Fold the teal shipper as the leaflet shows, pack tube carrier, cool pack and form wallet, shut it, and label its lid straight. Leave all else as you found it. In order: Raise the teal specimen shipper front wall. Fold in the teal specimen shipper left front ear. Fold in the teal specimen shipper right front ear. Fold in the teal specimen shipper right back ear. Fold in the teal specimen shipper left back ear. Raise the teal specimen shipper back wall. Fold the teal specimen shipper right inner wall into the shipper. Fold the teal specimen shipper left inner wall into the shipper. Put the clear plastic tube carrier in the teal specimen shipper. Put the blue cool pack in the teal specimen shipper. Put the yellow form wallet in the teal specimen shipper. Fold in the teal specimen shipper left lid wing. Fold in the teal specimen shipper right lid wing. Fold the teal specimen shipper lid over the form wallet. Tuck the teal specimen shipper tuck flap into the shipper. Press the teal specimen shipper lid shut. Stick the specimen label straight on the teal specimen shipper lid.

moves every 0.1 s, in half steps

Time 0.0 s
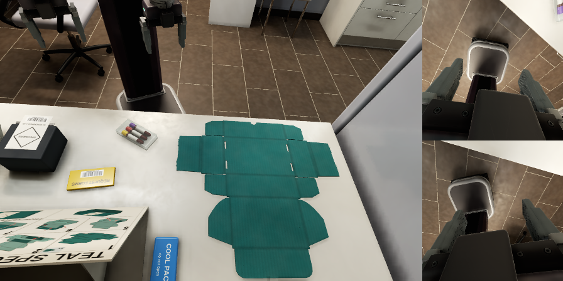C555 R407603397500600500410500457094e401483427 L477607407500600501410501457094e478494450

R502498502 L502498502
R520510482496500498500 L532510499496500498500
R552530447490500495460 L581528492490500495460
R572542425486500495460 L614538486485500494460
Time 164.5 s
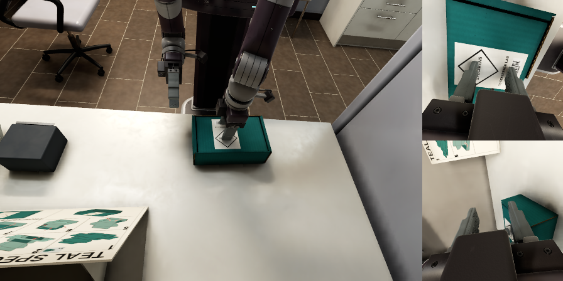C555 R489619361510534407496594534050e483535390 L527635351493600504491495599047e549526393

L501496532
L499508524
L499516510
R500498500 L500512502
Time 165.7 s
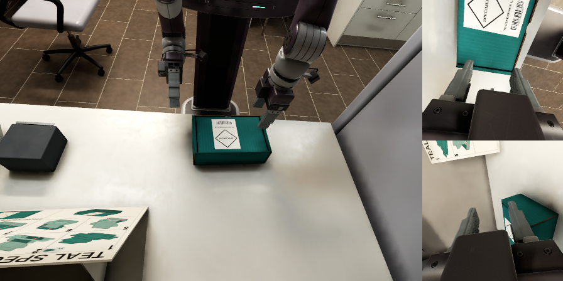C555 R489619360510534407496594534050e483535390 L552618354492600505491495599063e564508396

L610472502500502498507
L570482503
L524494503
hold
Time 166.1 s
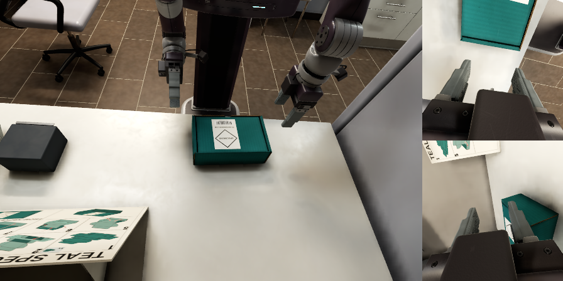C555 R489619361510534407496594534050e483535390 L564615354492600504491495599070e572505397

hold
hold
L502498502
hold
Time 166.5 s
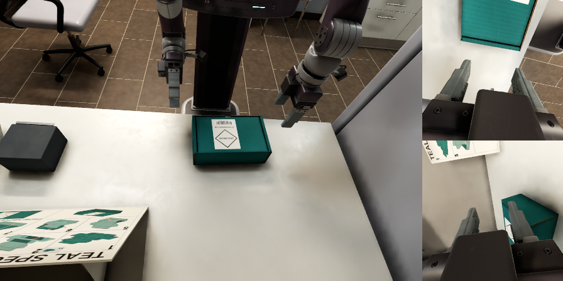C555 R489619361510534407496594534050e483535390 L564615354493600505491495599070e572505397

hold
hold
hold
hold
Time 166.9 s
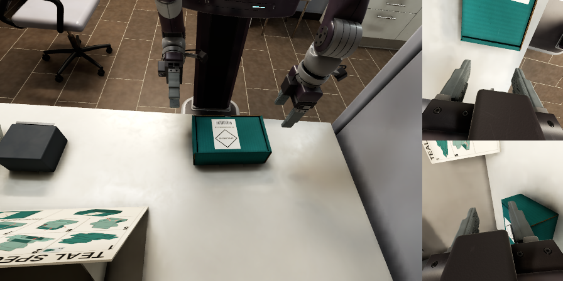C555 R489619361510534407496594534050e483535390 L564615354493600505491495599070e572505397

hold
hold
hold
hold
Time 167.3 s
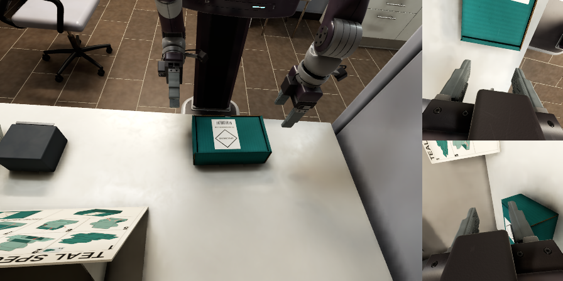C555 R489619361510534407496594534050e483535390 L564615354493600505491495599070e572505397

done
